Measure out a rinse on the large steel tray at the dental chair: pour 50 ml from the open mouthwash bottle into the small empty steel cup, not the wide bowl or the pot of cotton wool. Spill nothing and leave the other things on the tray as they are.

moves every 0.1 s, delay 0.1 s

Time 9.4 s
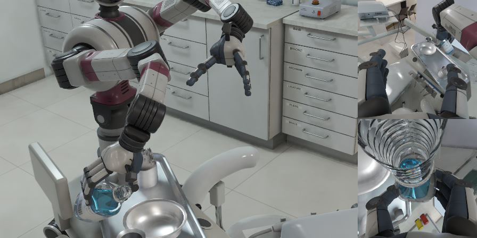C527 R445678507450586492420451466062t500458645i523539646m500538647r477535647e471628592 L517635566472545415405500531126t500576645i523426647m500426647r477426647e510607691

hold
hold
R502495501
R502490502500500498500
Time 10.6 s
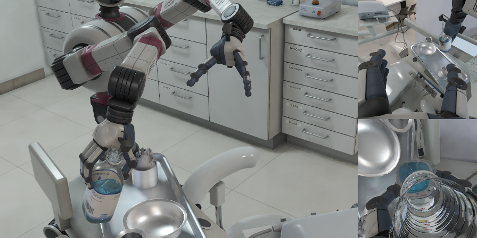C527 R446667512475594476416467457062t500458645i523539647m500538647r477530646e472610605 L517635566472545415405500531126t500576645i523426647m500426647r477426647e510607691

R501491518494490486500
R502494518494490486500
R501496519494490487500
R501497520494491487500
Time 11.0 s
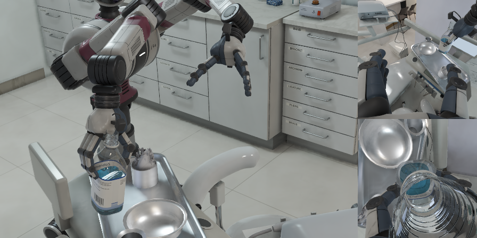C527 R447665518496594466418477448062t500458645i523539647m500538647r477530646e469600613 L517635566472545415405500531126t500576645i523426647m500426647r477426647e510607691

R501499520493491486500e480471519
R501502519493490486500e475471514
R501504518494490486500e470472508
R501506518494490487500e467473503
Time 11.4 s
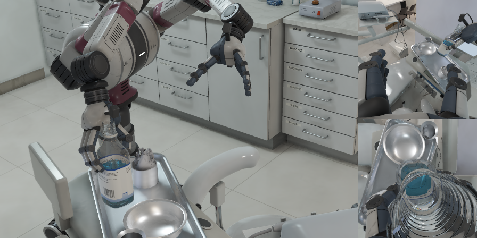C527 R449666527522587457423488437062t500458645i523539647m500538647r477530646e457585622 L517635566472545415405500531126t500576645i523426647m500426647r477426647e510607691

R500507515494491488500e467477497
R500508512495491489500e468481492
R500509509496492490500r500499500e474489487
R500508506497494492500e487496488
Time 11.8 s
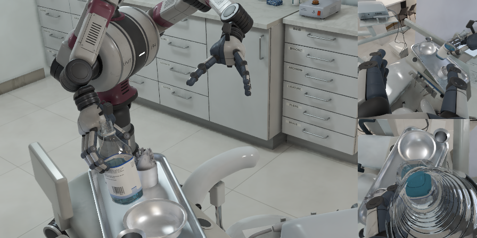C527 R449670532541579454430495429062t500458645i523539647m500538647r477530646e445577620 L517635566472545415405500531126t500576645i523426647m500426647r477426647e510607691

R500508504498497495500e500503490
R500509503e508507493
R500506502499499499500e506506496
hold
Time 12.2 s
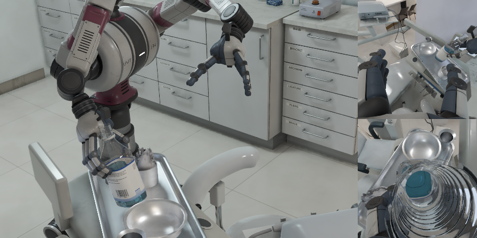C527 R450673533545576454432496427062t500458645i523539647m500538647r477531646e446578617 L517635566472545415405500531126t500576645i523426647m500426647r477426647e510607691

hold
hold
hold
R500499500501500501500
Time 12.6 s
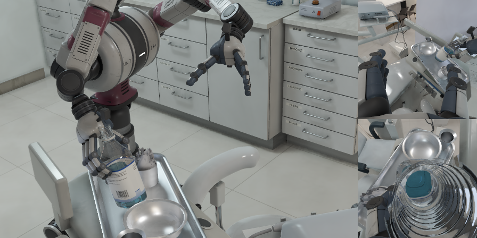C527 R450673533546576454432496427062t500458645i523539647m500538647r477531646e446579617 L517635566472545415405500531126t500576645i523426647m500426647r477426647e510607691

R500498500502501503500
R501497501503501506500
R501496501504501508500
R501497500506501509500
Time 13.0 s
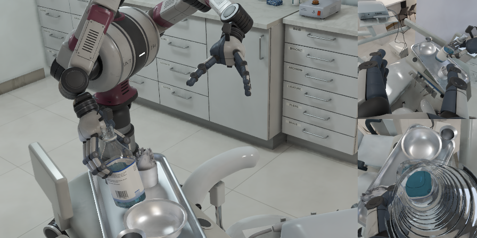C527 R450673533539581457432494427062t500458645i523539647m500538647r477531646e449580619 L517635566472545415405500531126t500576645i523426647m500426647r477426647e510607691

R501498500506501510500
R501500500506501510500
R501501501505500509500
R501503501503500506500
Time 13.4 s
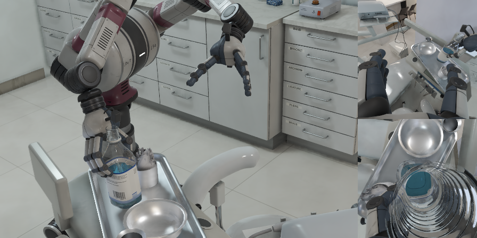C527 R450673533527589464432492427062t500458645i523539647m500538647r477531646e456584621 L517635566472545415405500531126t500576645i523426647m500426647r477426647e510607691

R500505501
R500505501
R500504500500500500500
R500503500
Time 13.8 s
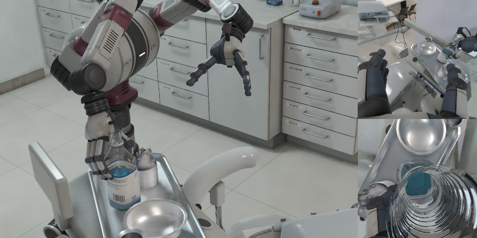C527 R450676533525591465432491427062t500458645i523539647m500538647r477531646e457586620 L517635566472545415405500531126t500576645i523426647m500426647r477426647e510607691

hold
R499501501
hold
hold
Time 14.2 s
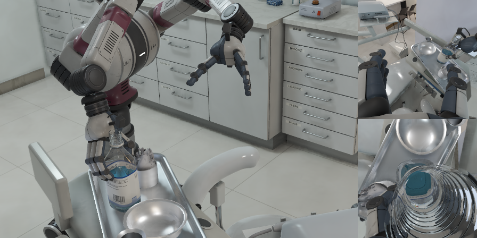C527 R450676533525590465432491427062t500458645i523539647m500538647r477531646e457586620 L517635566472545415405500531126t500576645i523426647m500426647r477426647e510607691

R500499500
hold
hold
hold
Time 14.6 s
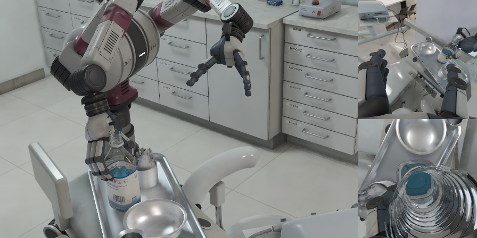C527 R450676533525591466432491427062t500458645i523539647m500538647r477531646e457586620 L517635566472545415405500531126t500576645i523426647m500426647r477426647e510607691

hold
hold
hold
hold
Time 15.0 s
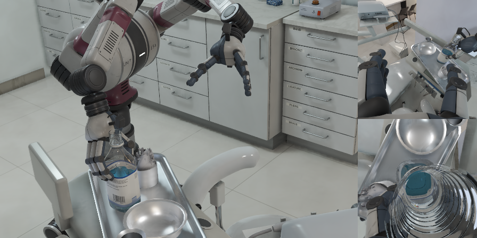C527 R450676533525591466432491427062t500458645i523539647m500538647r477531646e457586620 L517635566472545415405500531126t500576645i523426647m500426647r477426647e510607691

Rt500518497m500487498
R500500500t500509499i500495499m500494499r500499500
Rt500499500i500501500m500501500r500501500
Rt500498500i500502500m500502500r500502500
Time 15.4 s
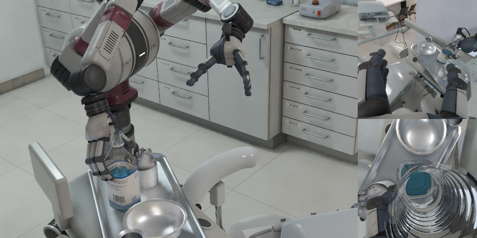C527 R450676533525591465432491427063t500458645i523539647m500539647r477531646e457586620 L517635566472545415405500531126t500576645i523426647m500426647r477426647e510607691

Rt500497500i500503500m500502500r500503500
Rt500497500i500503500m500503500r500504500
Rt500493500i500508500m500508500r500514500
Rt500492500m500508500r500515501
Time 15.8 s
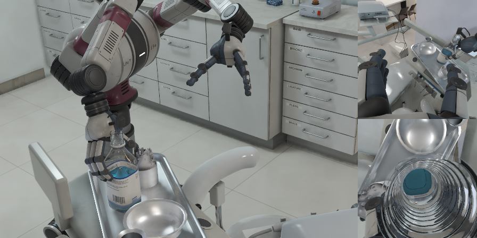C527 R450676533525590465432491427072t500453645i523544647m500543647r477536646e457586620 L517635566472545415405500531126t500576645i523426647m500426647r477426647e510607691

Ri500505500m500506500
Rt500499500m500502500
hold
R500500500499500499500t500498500i500505500m500505500r500506500
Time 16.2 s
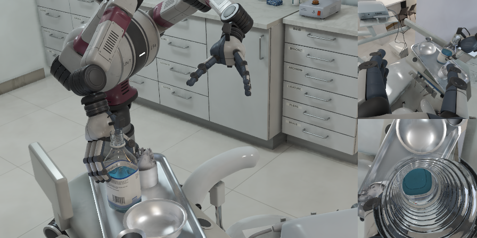C527 R450676533525590465432491427083t500448645i523548647m500549647r477548647e457586620 L517635566472545415405500531126t500576645i523426647m500426647r477426647e510607691

R499500501498500497500t500497500r500505500
R499500501497500495500m500504500
R499498501495500492500
R499497501493500490500
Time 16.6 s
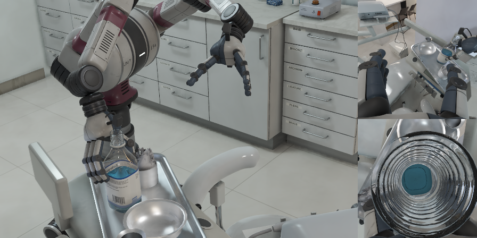C527 R450676533531587461431492428089t500446645i523553647m500553647r477552647e453582620 L517635566472545415405500531126t500576645i523426647m500426647r477426647e510607691

R498497501491500488500
R499499501490500486500e478489492
R499500501490500486500
R499502500490500486500
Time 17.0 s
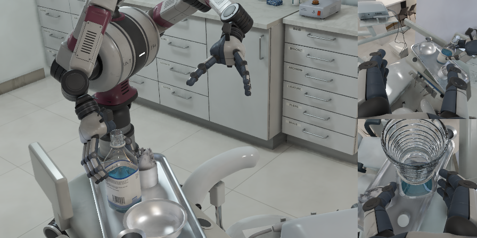C527 R450675534544575451430494429089t500446645i523553647m500553647r477552647e446578618 L517635566472545415405500531126t500576645i523426647m500426647r477426647e510607691

R499503500490500486500
R499506500490500486500
R500508499490500486500
R500510499489500486500
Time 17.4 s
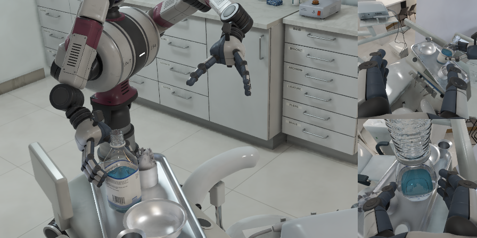C527 R450676533559555440429498429089t500446645i523553647m500553647r477552647e441580607 L517635566472545415405500531126t500576645i523426647m500426647r477426647e510607691

R500512499489500486500
R500514498492500489500
R501514497496500494500
R501512498
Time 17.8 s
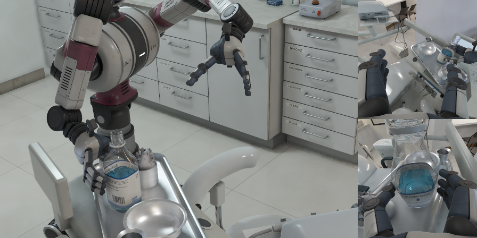C527 R450681532565538434429500430089t500446645i523553647m500553647r477553647e438587593 L517635566472545415405500531126t500576645i523426647m500426647r477426647e510607691

R501509499
R501506499
hold
hold
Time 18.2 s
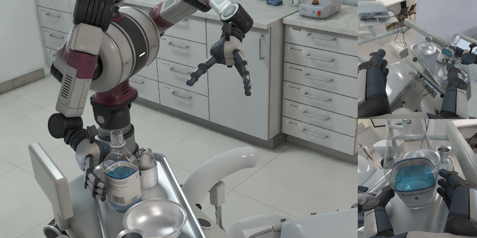C527 R450684532565538434429500430089t500446645i523553647m500553647r477553647e438589591 L517635566472545415405500531126t500576645i523426647m500426647r477426647e510607691

R500500501
hold
Rt500505500i500495500m500495500r500496500
R500500500500499500500
R501499500500497500500t500502500i500501500m500501500r500501500
R501499501500495500500t500507500i500499500m500499500r500499500
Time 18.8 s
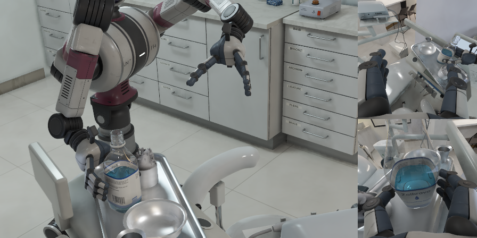C527 R451684532566538435429500429084t500448645i523550647m500550647r477550647e438590590 L517635566472545415405500531126t500576645i523426647m500426647r477426647e510607691

R501499501500495500500t500502500i500496500m500496500r500496500
R501499500500495500500t500502500i500496500m500495500r500496500
R501499500500496500500t500502500i500495500m500496500r500496500
Rt500503500i500498500
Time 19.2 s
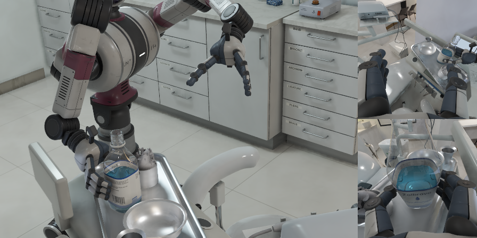C527 R451684532570538439435500424078t500452645i523548647m500547647r477548647e437590589 L517635566472545415405500531126t500576645i523426647m500426647r477426647e510607691

Rt500512500i500494500m500494500r500494500
Rt500499500i500499500m500499500r500499500
Rt500506500i500495500m500495500r500496500
Rt500515498i500491499m500490499r500492499
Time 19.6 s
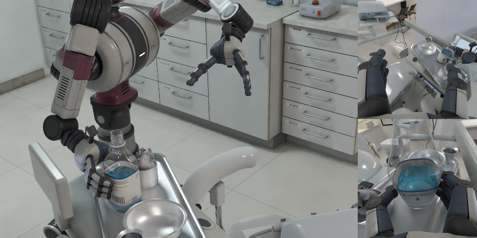C527 R451684532571538441436500423073t500454645i523544647m500545647r477544647e436590589 L517635566472545415405500531126t500576645i523426647m500426647r477426647e510607691

Rt500525496i500487499m500486499r500487499
hold
Rt500526495i500484498m500483498r500485498
Rt500526495i500483498m500482498r500484498
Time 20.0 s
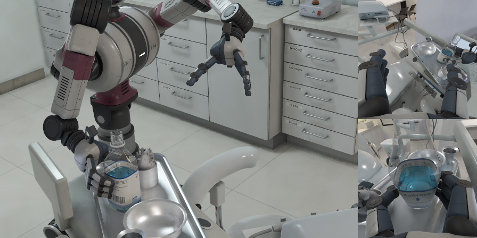C527 R451684532571538441436500423066t500458645i523542647m500542647r477541647e436590589 L517635566472545415405500531126t500576645i523426647m500426647r477426647e510607691

hold
hold
hold
R500494500
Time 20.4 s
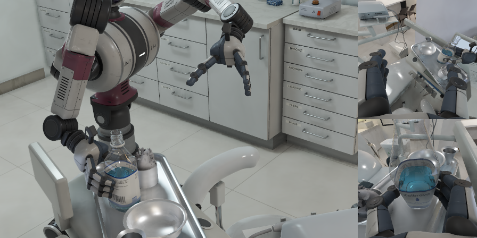C527 R451684532571538441436500423062t500459645i523539646m500539647r477539646e436590589 L517635566472545415405500531126t500576645i523426647m500426647r477426647e510607691

R500487500
R500477499
R499471499500501500500
R498469497503505502500
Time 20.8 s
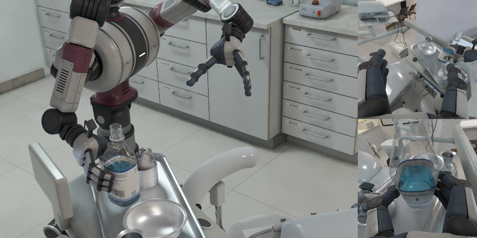C527 R451677532571538441436500423062t500459645i523539646m500539647r477538646e436586593 L517635566472545415405500531126t500576645i523426647m500426647r477426647e510607691

R497471494506509504500e510480542
R497476493508512506500e521488544
R498482493509513508500e527496543
R498487492509513509500e523499537
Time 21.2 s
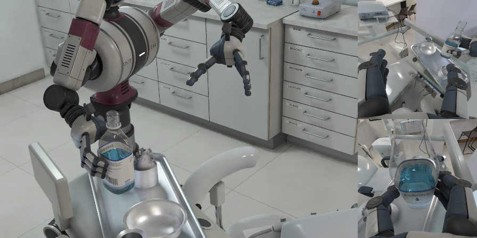C527 R450667529558550436425503434062t500459645i523539646m500539647r477538646e443579613 L517635566472545415405500531126t500576645i523426647m500426647r477426647e510607691

R497489492509513510500
R497491491509513510500
R497493491509513510500
R497495491509512511500
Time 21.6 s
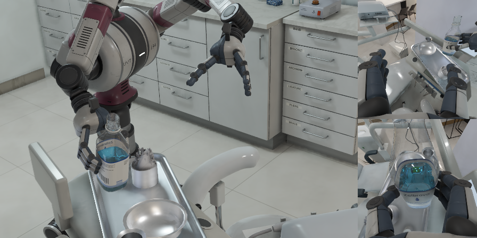C527 R448664525537566435414499449062t500459645i523539646m500539647r477538646e448578623 L517635566472545415405500531126t500576645i523426647m500426647r477426647e510607691

R497495490508512512500
R497496490507512512500
R497498490507512512500
R498501490507511512500
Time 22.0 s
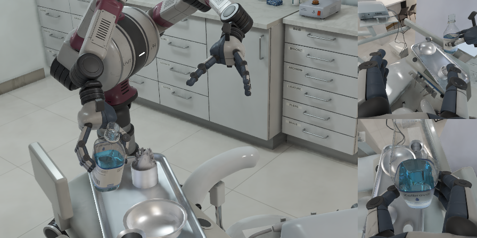C527 R446663521514578439407489464062t500459645i523539646m500539647r477538646e454581626 L517635566472545415405500531126t500576645i523426647m500426647r477426647e510607691

R498503489507511513500
R497505490507510514500
R497506491508510514500
R498508491509509514500
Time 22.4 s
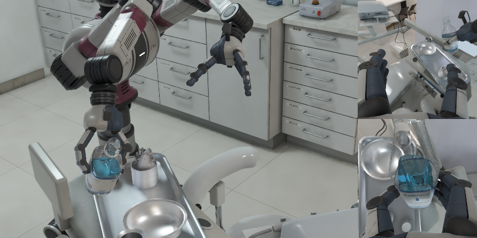C527 R444665517490585448407474475062t500459645i523538646m500539647r477538646e469597622 L517635566472545415405500531126t500576645i523426647m500426647r477426647e510607691

R498510491509507515500
R498512491510505514500
R499514493511503513500
R499515494512502511500
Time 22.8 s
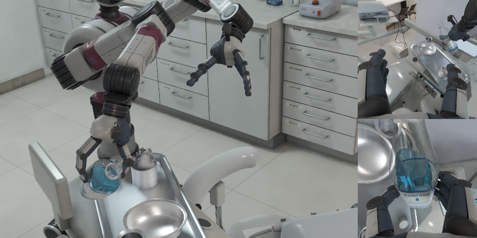C527 R443670514471588462410461478062t500459645i523538646m500539647r477538646e474607615 L517635566472545415405500531126t500576645i523426647m500426647r477426647e510607691

R500514496512501510500
R500513497511500508500
R500512498510500507500
R500510499509500505500
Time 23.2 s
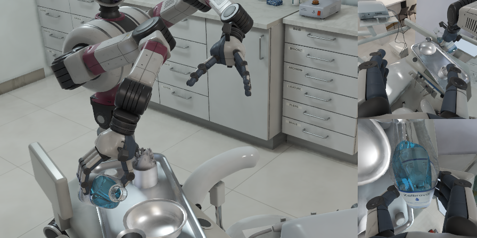C527 R443677512458588479416453471062t500459645i523538646m500539647r477538646e474617604 L517635566472545415405500531126t500576645i523426647m500426647r477426647e510607691

R501508499507499504500
R501506500505499503500
R500504500504500503500
hold
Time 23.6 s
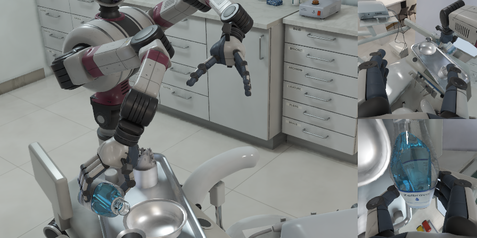C527 R443680512454588486419452467062t500459645i523538646m500539647r477538646e473621599 L517635566472545415405500531126t500576645i523426647m500426647r477426647e510607691

hold
hold
hold
hold
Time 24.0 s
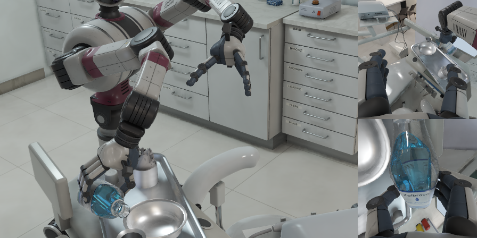C527 R443680512453587487419452466062t500459645i523538646m500539647r477538646e473621599 L517635566472545415405500531126t500576645i523426647m500426647r477426647e510607691

R501499500501500501500
R501500500502500501500
R500501500503500502500
R500501500504500502500
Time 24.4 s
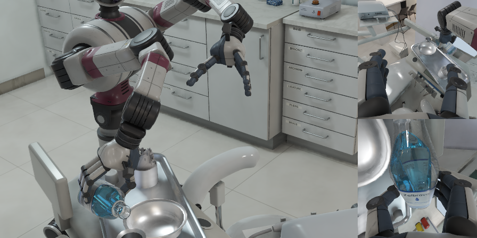C527 R443681512452587489420452465062t500459645i523538646m500539647r477538646e473622598 L517635566472545415405500531126t500576645i523426647m500426647r477426647e510607691

R500501500504500503500
R501500499505500504500t500527494i500485498m500484498r500486498
R501499499505500504500
R501498499505500503500
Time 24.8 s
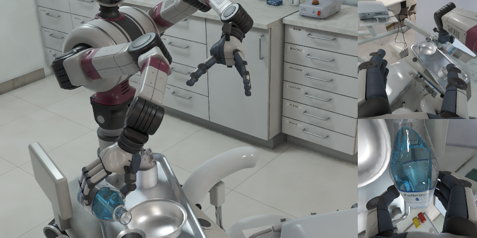C527 R443681512448585495422450462062t500459645i523538646m500539647r477538647e471624594 L517635566472545415405500531126t500576645i523426647m500426647r477426647e510607691

R501496499505500503500
R501496499505500503500
R501496499503500502500
R500497500502500501500
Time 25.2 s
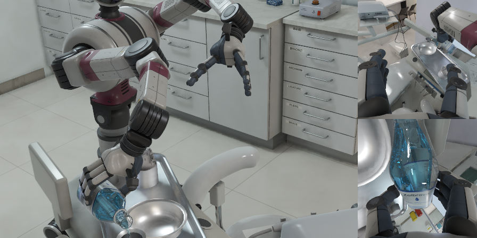C527 R443680511445583501424450458061t500459645i523538647m500538647r477538647e469626590 L517635566472545415405500531126t500576645i523426647m500426647r477426647e510607691

hold
hold
hold
hold
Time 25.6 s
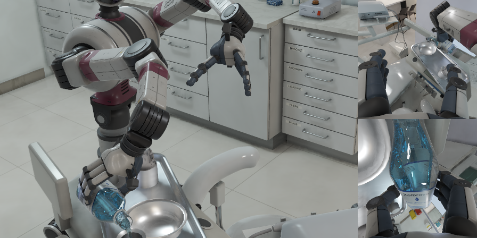C527 R443680511445583501424450458061t500459645i523538647m500538647r477538647e469626590 L517635566472545415405500531126t500576645i523426647m500426647r477426647e510607691

hold
hold
hold
hold
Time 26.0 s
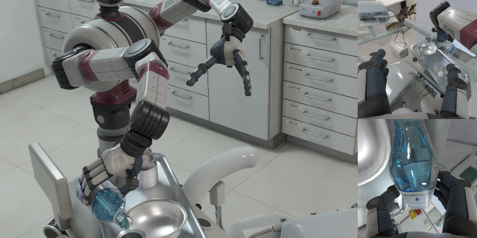C527 R443680511445583501424450458061t500459645i523538647m500538647r477538647e469626590 L517635566472545415405500531126t500576645i523426647m500426647r477426647e510607691

hold
hold
hold
hold
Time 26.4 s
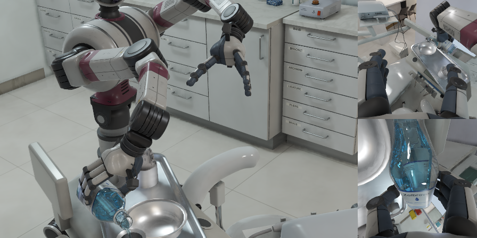C527 R443680511445583501424450458061t500459645i523538647m500538647r477538647e469626590 L517635566472545415405500531126t500576645i523426647m500426647r477426647e510607691

hold
hold
hold
hold
